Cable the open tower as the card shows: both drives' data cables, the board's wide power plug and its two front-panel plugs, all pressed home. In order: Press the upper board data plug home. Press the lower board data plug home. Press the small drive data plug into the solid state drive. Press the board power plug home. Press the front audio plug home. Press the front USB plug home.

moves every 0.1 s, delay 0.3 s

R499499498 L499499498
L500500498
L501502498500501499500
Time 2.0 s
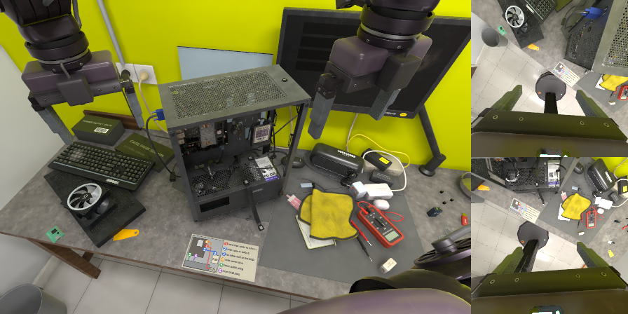C547 R546557324500600500593500537110e598491268 L444568332501600500593499537110e418498261 E478548

L503506498500503499500
L504510499500505498500
L507513499500507497500e494511508
L510516498500509497500e492514509
L513520498500510496500e492516510
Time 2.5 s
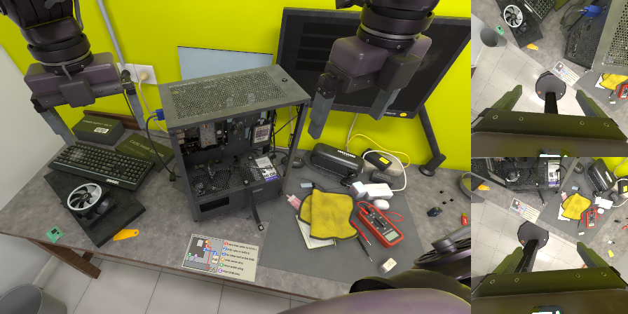C547 R546557324500600500593500537110e598491268 L445570332502600499594499535110e417499262 E478548

L516522498500511494500e490518510
L518524497500513493500e488521510
L521525496501514492500e487525510
L524526496503515491500e486528510
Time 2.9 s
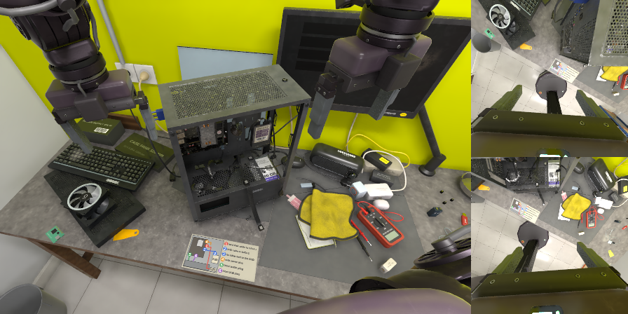C547 R546557324500600500593500537110e598491268 L451578332507600498597493521110e413506265 E478548

L526525496504515490500e486530509
L528524494505515489500e485532507
L529522494506514488500e484537506
L530519495507513486500e484540504
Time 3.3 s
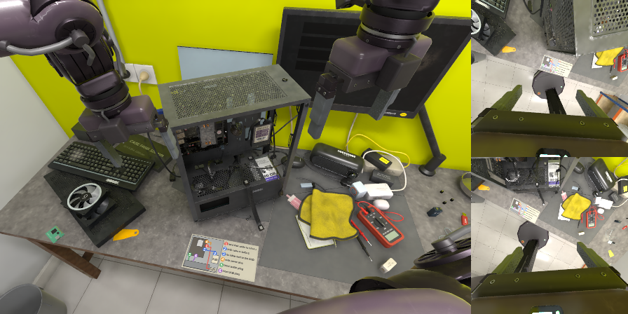C547 R546557324500600500593500537110e598491268 L461589331519598498598481499110e407517269 E478548

L530516495509512486500e485540501
L529512495511511486500e484542497
L527508496512509485500e486545494
L524505498512507485500e487545492
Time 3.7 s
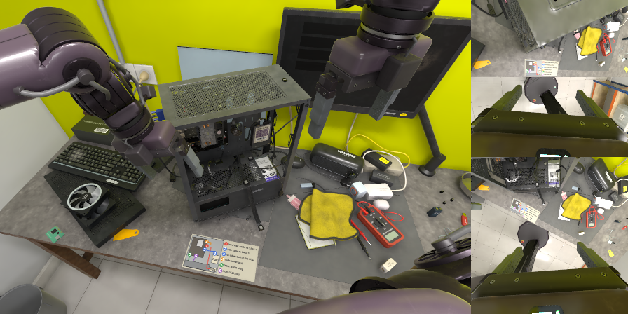C547 R546557324500600500593500537110e598491268 L474599329537593501590464476110e399534270 E478548

L521501499514505485500e487544487
L516498501515502486500e488544483
L510496503515499488500e490544480
L504494504515497489500e492540478
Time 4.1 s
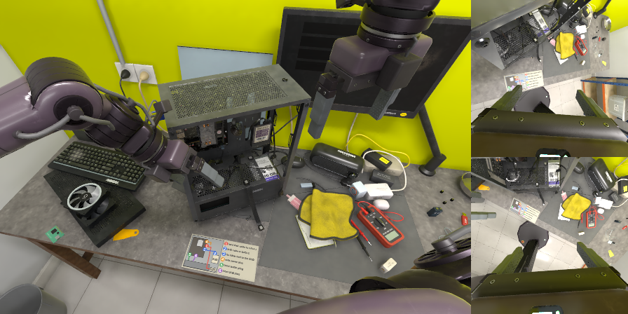C547 R546557324500600500593500537110e599491268 L486602329557581511577452458110e393553267 E478548

L498493505515495490500e492539473
L491493506515493492500e494537471
L485494506514491494500e496534469
L480495506513489496500e497531467
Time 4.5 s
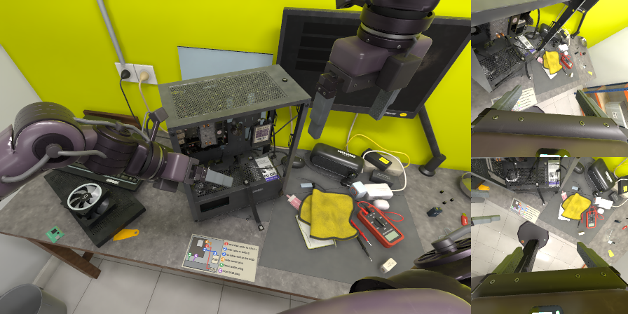C547 R546557324500600500593500537110e599491268 L489600331570565530569450448110e389571257 E478548

L475496505513488498500e498527465
L471498503512487500500e498523464
L468500501510487502500e499519465
L466501498508487504500e500516466
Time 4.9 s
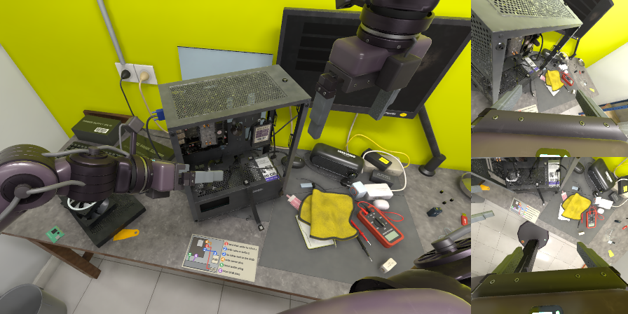C547 R546557324500600500593500537110e599491268 L482598334568551552573456448110e387585242 E478548

L466502496507487505500e500512466
L466503495507488506500e501509468
L467503493506488507500e501507469
L468503491504488507500e501504472
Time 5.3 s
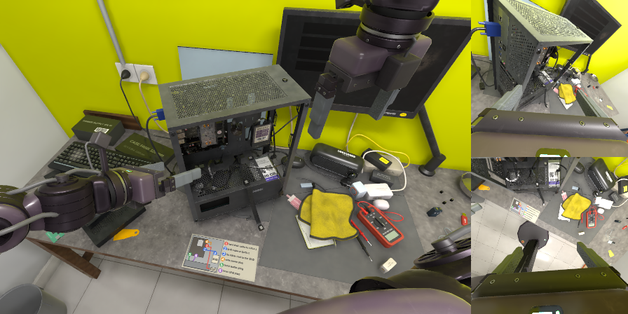C547 R546557324500600500593500537110e599491268 L467598335554545571584466458110e387592226 E478548

L470502490503490508500e501501474
L473502489502491508500e502500477
R501500499 L476503489502491507500e501499479
L479502489502492507500e501499481
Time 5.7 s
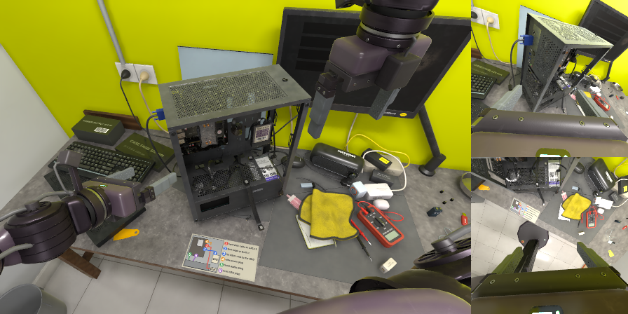C547 R546557324500600500593500537110e598491268 L453600332535544583593478471110e387593213 E478548

L481501489501494507500e501498484
L484501490500495506500e501497487
L487501491500495506500e501497489
L489500492500496505500e501498491
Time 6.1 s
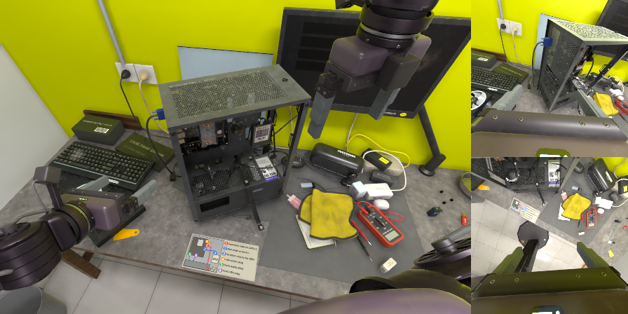C547 R546557324500600500593500537110e598491268 L442601327520545587598490483110e387592204 E478548

L492500494500497504500e500500493
L494500495e500499495
L496499497500499501500
L499499498
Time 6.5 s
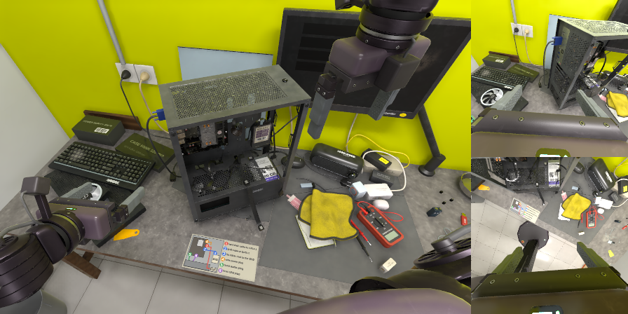C547 R546558325500600500593500537110e599491269 L436602324511546588599498489110e388591200 E478548

hold
hold
hold
hold
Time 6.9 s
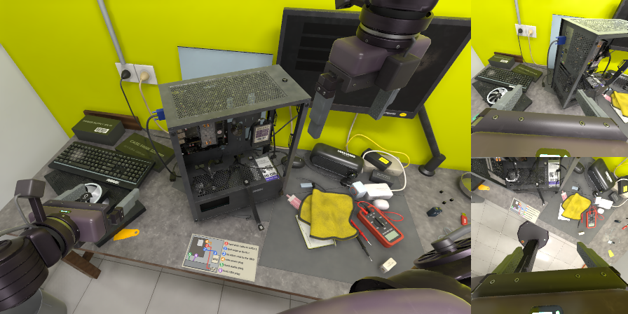C547 R546557325500600500593500537110e598491268 L435601323509546588600500490110e387590199 E478548

hold
L501499498
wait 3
R501500499
R501502502501499501500
R503505506502497502500
R505509511503495503500
R505513515505494504500
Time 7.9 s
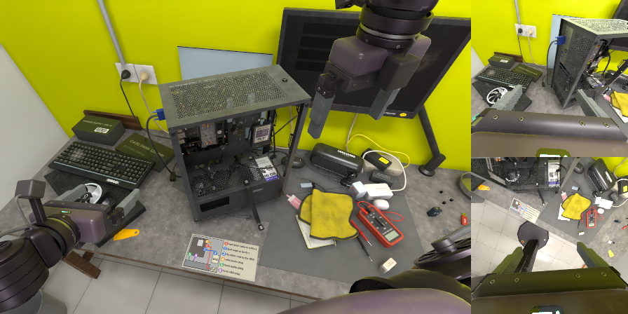C547 R547558325500600500593500537110e599491269 L435601323509546588600500490110e387590199 E478548

R504517519506492505500
R503521521507491506500
R500525524509490507500
R496528526511489508500
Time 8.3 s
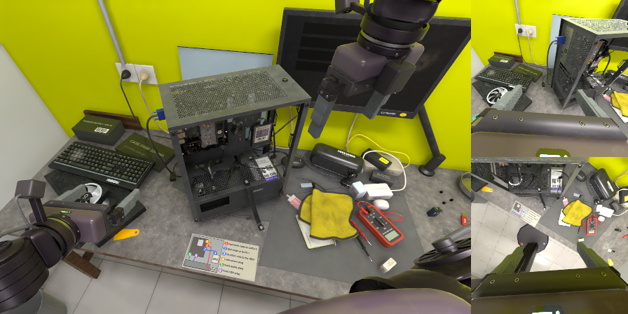C547 R548562331494600506589502545110e605497271 L435601323509546588600500490110e387590199 E478548

R491530526512489510500
R485532526513489511500
R479533525514489511500
R472532523515491511500
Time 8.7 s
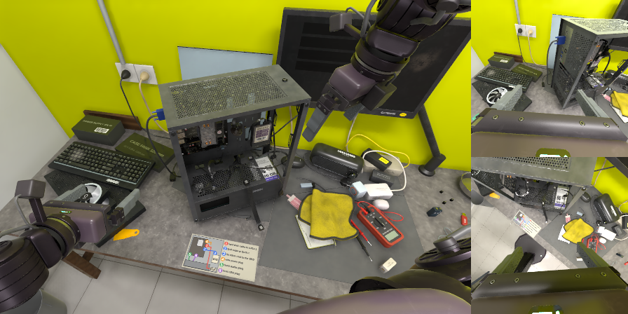C547 R547574342481597517580505559110e614510276 L435601323509546588600500490110e387590199 E478548

R464530519516492512500e511546517
R458528515516493513500e508552518
R454524510515495513500e503553519
R451519505514497512500e498551519
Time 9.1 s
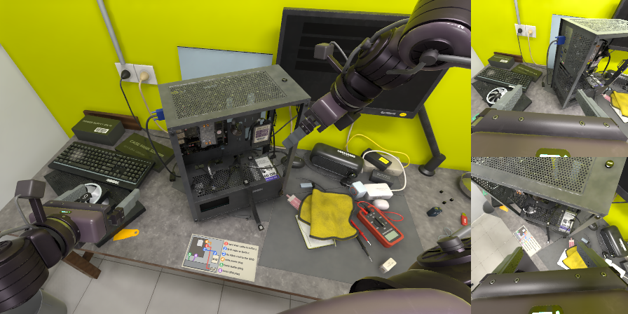C547 R536589353462587532569504572110e620529283 L435601323509546588600500490110e387590199 E478548

R449515500514498511500e493551520
R449512495512500511500e489550518
R450506490511501510500e485547517
R454503485509502509500e481543515
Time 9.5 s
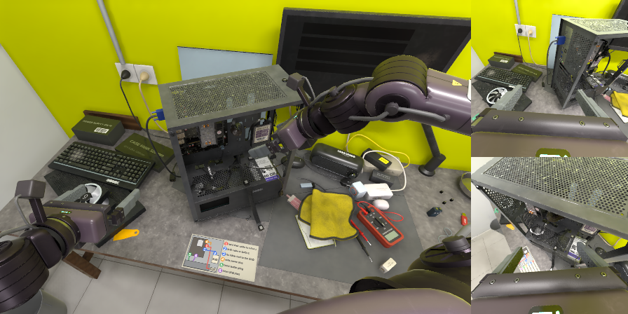C547 R516600358445570546564500577110e620551291 L435601323509546588600500490110e387590199 E478548

R458501483507503508500e479539514
R462499481505503506500e478537513
R467498479503503505500e477533511
R472498478502503504500e478528509
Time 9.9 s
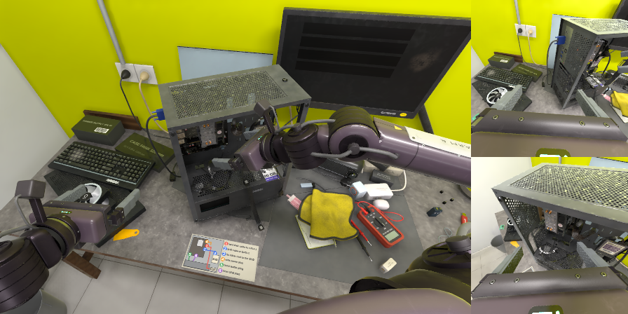C547 R495603354437554556565498576110e613570298 L435601323509546588600500490110e387590199 E478548

R476498479501502503500e480524508
R481498482e482519507 L500499498
R486498484500501501500e484515505
R490498487e488511504
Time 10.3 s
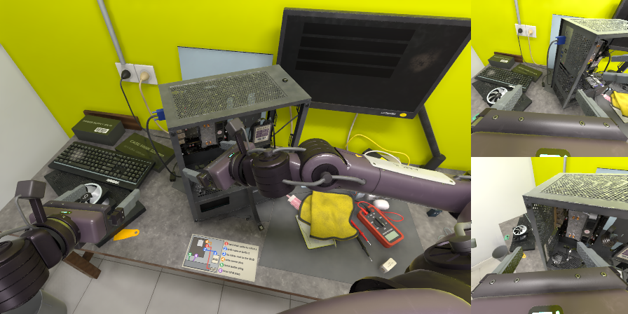C547 R481602345436547561569499573110e604583302 L435602323509546588600500490110e388590199 E478548

R493498490500501501500
R497499494
hold
hold
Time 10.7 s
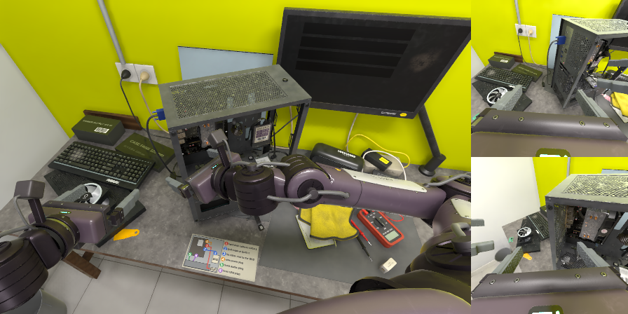C547 R475602339437546562570500572110e598588304 L435601323509546588600500490110e387590199 E478548

hold
hold
hold
R501499498
hold
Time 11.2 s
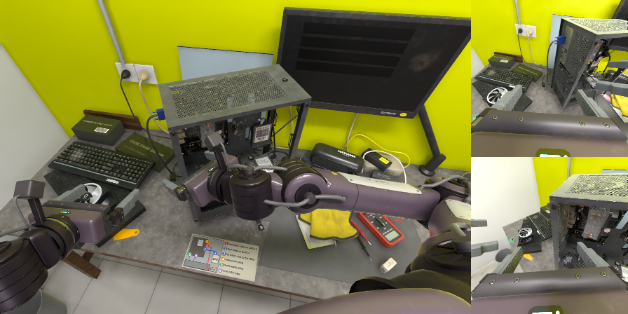C547 R474601338437546562570500571110e598588304 L435601323509546588600500490110e387590199 E478548

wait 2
B500495499
B499485497
B498472494
B497460492
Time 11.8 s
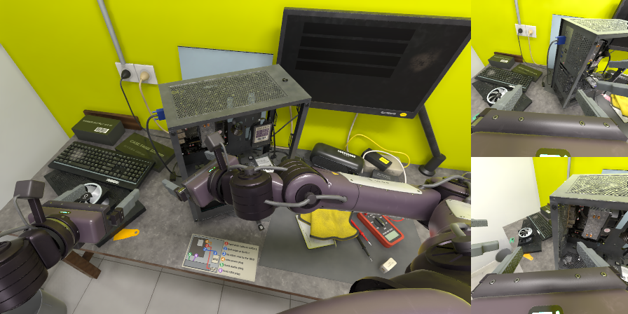C547 R475601338437546562570500571110e599588304 L435601323509546588600499490110e388590199 E478548

B496451490
L506499501500500501500 B495446489
B495445489
B496447490
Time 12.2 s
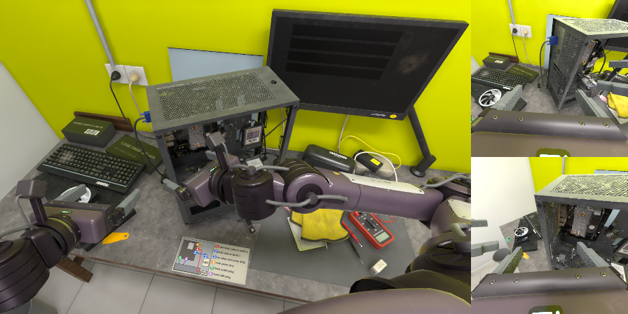C547 R476601339437546562570500571110e604587305 L437601323509546588600499490110e392591201 E478548

B496454491
B497463492
B498474494
B499488497
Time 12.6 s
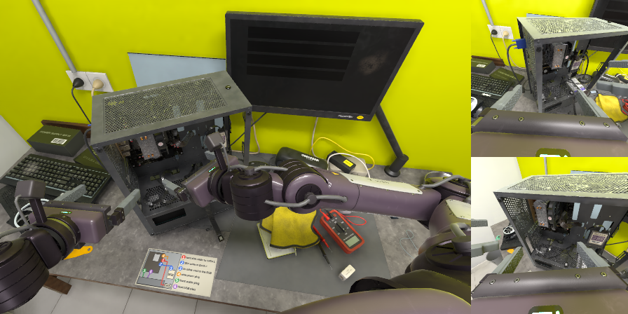C547 R474601338437546562570501571110e599588304 L435601323509546588600500490110e388590199 E478548

hold
hold
R498500498 B500500500
R503504500e502503499 L503503499e501508504
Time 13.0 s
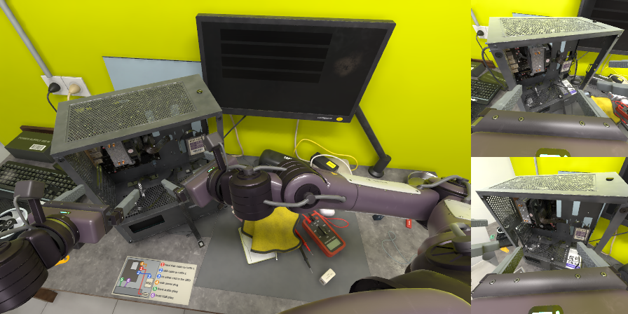C547 R473601338436546562570501571110e595588303 L434601322508546588600500490110e385590197 E478548

R506510501e500511500 L506509500e501513502
R504517500e499518500 L504516500e500519502
R500522499e500521500 L501521500e501522501
R499526498e501520499 L499526499e502523498
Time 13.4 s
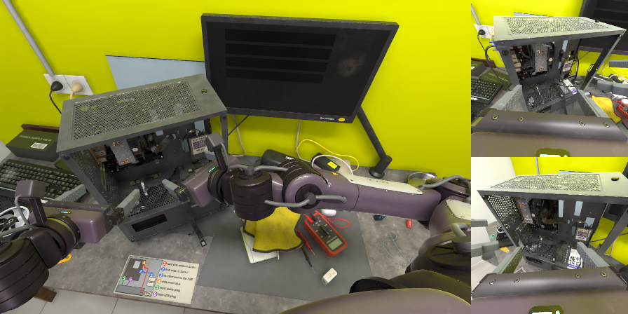C547 R475601338437546562570500571110e599589304 L436601323509546588600500490110e388591199 E478548

R499523498e501520499 L499524498e501522498
R500520498e500521500 L500520498e500521500
R501519499e499521500 L501518499e500521501
R501519499e499520500 L501519499e500521501
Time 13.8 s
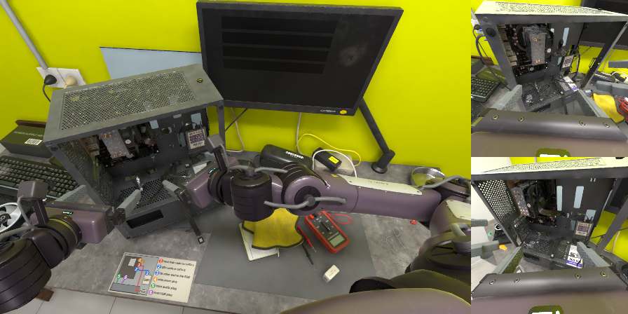C547 R475603338437546562570500571110e599589303 L436603323509546588600500490110e388592198 E478548

R501519499e499520501 L500519499e500520501
R501519499e499521501 L500519499e500521502
R500520499e499521500 L500520499e500522502
R500520499e499521500 L501520499e501521501
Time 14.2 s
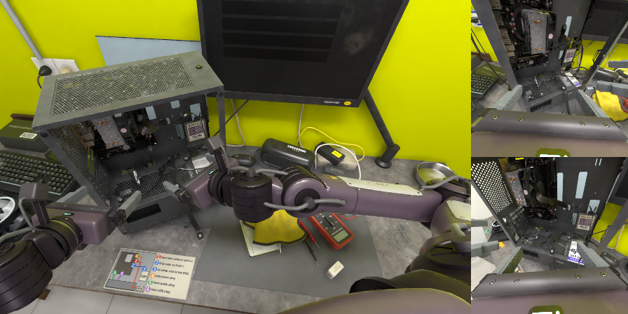C547 R474603338437546562570500571110e599589304 L435603323509546588600500490110e388592198 E478548

R501519499e499520500 L501519499e500521501
R501518499e499520500 L501518499e500521502
R501518499e499520501 L500517499e500520502
R500514499e497521502 L500514499e498519504
